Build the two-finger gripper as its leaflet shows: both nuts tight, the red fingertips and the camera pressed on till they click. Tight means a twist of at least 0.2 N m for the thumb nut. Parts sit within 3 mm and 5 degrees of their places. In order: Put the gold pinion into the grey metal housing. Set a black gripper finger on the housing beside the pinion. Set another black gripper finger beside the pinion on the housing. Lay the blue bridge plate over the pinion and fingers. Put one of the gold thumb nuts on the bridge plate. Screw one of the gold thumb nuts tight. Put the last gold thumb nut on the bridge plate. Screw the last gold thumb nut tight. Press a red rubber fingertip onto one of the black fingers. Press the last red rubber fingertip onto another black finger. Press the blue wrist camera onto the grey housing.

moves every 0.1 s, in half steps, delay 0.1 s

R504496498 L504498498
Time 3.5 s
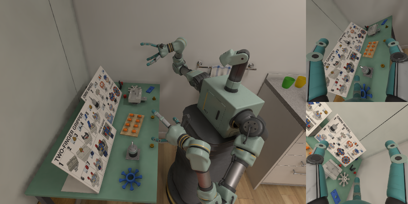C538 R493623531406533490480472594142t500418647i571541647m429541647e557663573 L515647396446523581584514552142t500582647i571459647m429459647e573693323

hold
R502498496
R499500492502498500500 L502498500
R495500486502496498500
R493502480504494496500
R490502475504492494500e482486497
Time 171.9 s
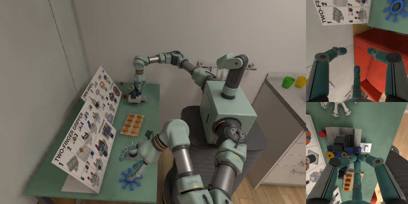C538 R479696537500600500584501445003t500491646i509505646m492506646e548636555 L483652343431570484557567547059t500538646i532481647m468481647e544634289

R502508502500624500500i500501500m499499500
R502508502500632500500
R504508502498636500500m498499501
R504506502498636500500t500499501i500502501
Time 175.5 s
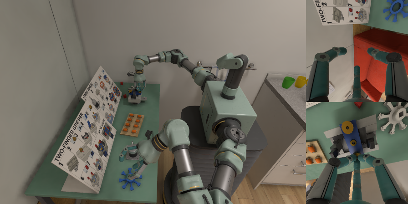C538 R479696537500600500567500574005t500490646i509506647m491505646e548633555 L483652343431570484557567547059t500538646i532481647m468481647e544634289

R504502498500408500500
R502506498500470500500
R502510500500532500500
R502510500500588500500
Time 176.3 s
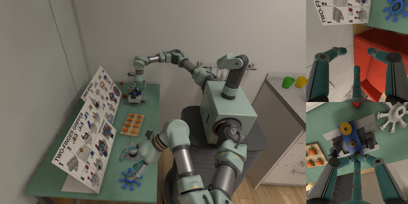C538 R479697537499600500578501563004t500490646i509505646m492506646e548634555 L483652343431570484557567547059t500538646i532481647m468481647e544634289

R504508500500642498500
R504508500500642498500m499499501
R504508500500642498500i500501501
R504508502500642500500t500499501m498500501
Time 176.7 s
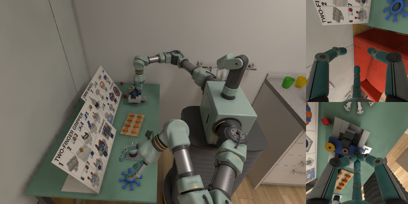C538 R479697537499600500596501471003t500491647i509504646m492505646e548635555 L483652343431570484557567547059t500538646i532481647m468481647e544634289

R504508502500642500500i499502501m497500501
R504508500500640500500t500498501
R504510500498640498500t500498500
R504510500498642498500
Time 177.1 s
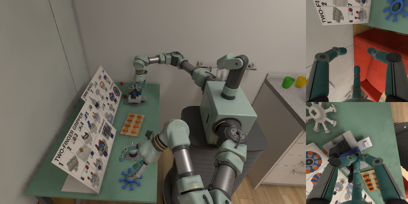C538 R479697537499600501550501413003t500491647i509504647m492504647e548638555 L483652343431570484557567547059t500538646i532481647m468481647e544634289

R504508500498642498500i500503500
R504508500500642498500
R504508500500640500500i500504501m498502501
R504508500500642500500
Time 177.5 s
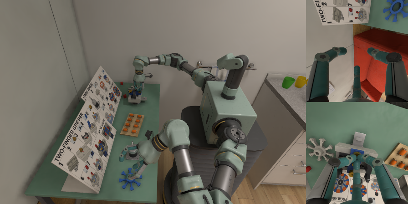C538 R479697537500600500456500410004t500490646i508505646m491504646e547641555 L483652343431570484557567547059t500538646i532481647m468481647e544634289

R504508500500638500500t500499501
R504508500498622498500m498502501
R504508500498598498500i502503501
R502508500500562500500i502502501
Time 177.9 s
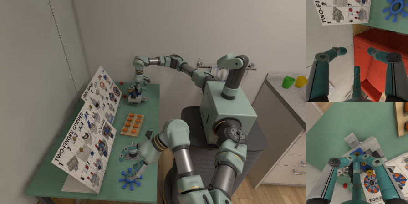C538 R479697537500600500405500468004t500490646i507505646m491505646e547644555 L483652343431570484557567547059t500538646i532481647m468481647e544634289

R502508498500530500500
Ri502502501
hold
Ri503501501
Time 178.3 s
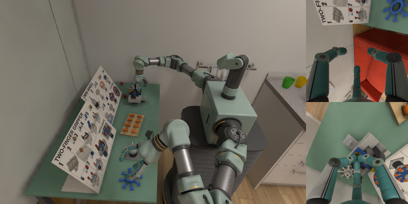C538 R479697537500600500401500487004t500490646i508506646m491505646e547645555 L483652343431570484557567547059t500538646i532481647m468481647e544634289

R502508500500496498500m499502502
R502500500500472498500i503501502
R502494500500442500500
R504492498500406500500t500498501
R504494500500382500500t500501500i502500501m499503501e500476500 Le498502500
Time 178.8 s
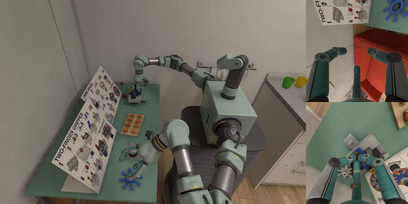C538 R479696537501600500404501472006t500489647i509506647m491505647e547644555 L483652343431571484557567547059t500538646i532481647m468481647e544634289

R504494498500368500500i500499499m500500499
R502494500500364500500i499498499m501499499
R502496498500362500500i498499499
R502498500500362500500
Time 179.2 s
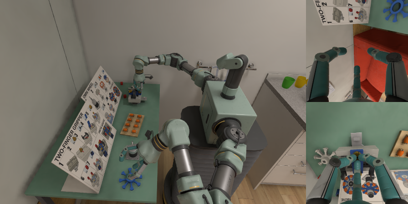C538 R479696537500600500442500419007t500490647i510506647m490506647e547640555 L483652343431570484557567547059t500538646i532481647m468481647e544634289

R502498500500360500500
R502498500500362500500
R502496500500362500500
R502496498500362500500
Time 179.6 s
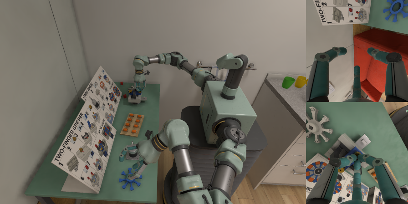C538 R479696537500600500524500403005t500490647i509505647m491506647e547638555 L483652343431570484557567547059t500538646i532481647m468481647e544634289

R502496500500362500500
R502498500500362500500
R502498500500362500500
R502496500500362500500
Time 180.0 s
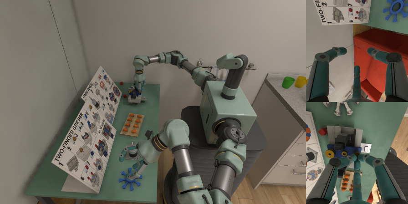C538 R479696537500600500589500455004t500490647i509505647m491506647e548635555 L483652343431570484557567547059t500538646i532481647m468481647e544634289

R504498500500360500500
R502496500500360500500
R502498498500362500500
R502498498500366500500
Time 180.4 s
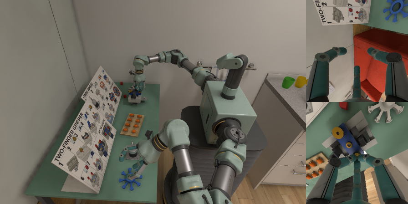C538 R479696537500600500587500549004t500490647i509505647m491506647e548633555 L483652343431570484557567547059t500538646i532481647m468481647e544634289

R504500500500382500500
R504502500498408500500
R502508500500470500500
R502510500500532500500
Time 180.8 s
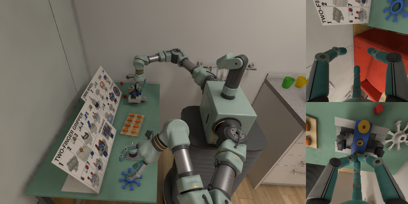C538 R479696537500600500531500595004t500490647i509505647m491506647e548632555 L483652343431570484557567547059t500538646i532481647m468481647e544634289

R502512500500588500500
R502510500500620500500t500499500m500499500
R502510500500636500500e494512498
R502510502500640500500e494512498
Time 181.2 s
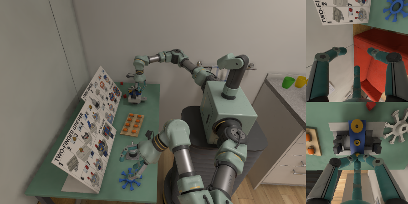C538 R479697537499600500563500578004t500490647i509505647m492506647e548633555 L483652343431570484557567547059t500538646i532481647m468481647e544634289

R502510502500642500500e494514498
R502510502500642500500t500499500e494516498
R502510502500642500500m499498500
R502510502500640500500
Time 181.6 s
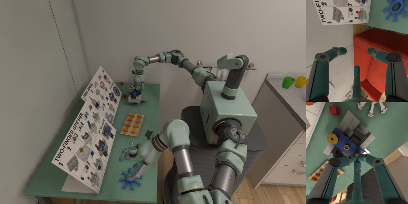C538 R479697537499600500599501514004t500490646i509505647m492506646e548635555 L483652343431570484557567547059t500538646i532481647m468481647e544634289

R502510502500642500500
R502510502498642500500
R502510502500642500500
R502510502500640500500
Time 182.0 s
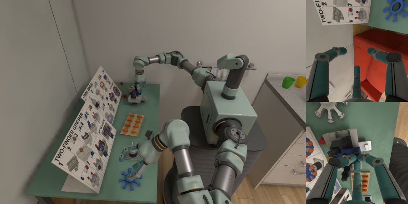C538 R479697537500600500567501426004t500489646i509504646m492505646e547637555 L483652343431570484557567547059t500538646i532481647m468481647e544634289

R504510500500640498500
R504510502500642500500
R504510502498642500500m499499501
R504508502500642500500i500502501
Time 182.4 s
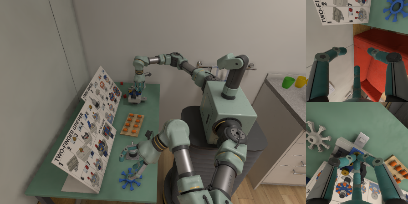C538 R479697537500600501499501400004t500489646i509504646m491505646e547640555 L483652343431570484557567547059t500538646i532481647m468481647e544634289

R504508500498642498500
R504510500500638498500t500500501
R504510500498622498500i500503501m498500501
R504510500500600498500
